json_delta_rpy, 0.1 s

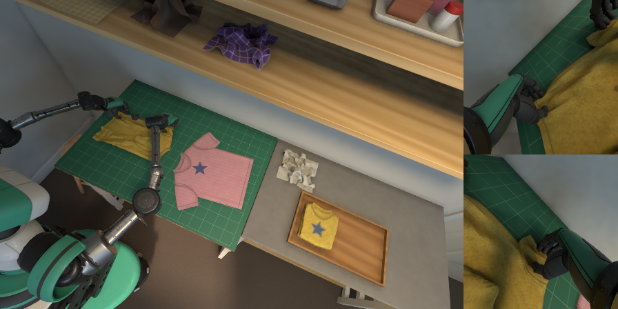R 785 -130 15, 1 0 -100, 98 22 1, 27, tips 15 27 124, 21 68 125, 4 71 124, -13 69 122, -28 71 109. L 748 107 14, 2 -2 -100, -99 12 -2, 22, tips 15 -31 123, 21 -68 125, 4 -69 125, -12 -69 122, -27 -71 109. Base. Camera 249 -604 1007, 48 10 -87, 40 -91 12

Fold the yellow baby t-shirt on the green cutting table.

{"right": {"position": {"x": -1.3, "y": -0.1, "z": 0.1}, "grip": 0.00, "thumb": {"thumb_x": 0.6, "thumb_y": 5.8, "thumb_z": -2.5}, "index": {"index_x": -0.5, "index_y": -3.8, "index_z": -1.0}, "middle": {"middle_x": 0.0, "middle_y": -2.0, "middle_z": -0.5}}, "left": {"position": {"x": -0.8, "y": -0.1, "z": -0.2}, "grip": 0.21, "thumb": {"thumb_x": 0.8, "thumb_y": -6.8, "thumb_z": -1.6}, "index": {"index_x": 0.0, "index_y": 3.2, "index_z": -1.1}, "middle": {"middle_x": 0.0, "middle_y": 1.3, "middle_z": -0.8}, "ring": {"ring_x": 0.0, "ring_y": 1.1, "ring_z": 0.0}, "little": {"little_x": 0.0, "little_y": 1.1, "little_z": 0.0}}}
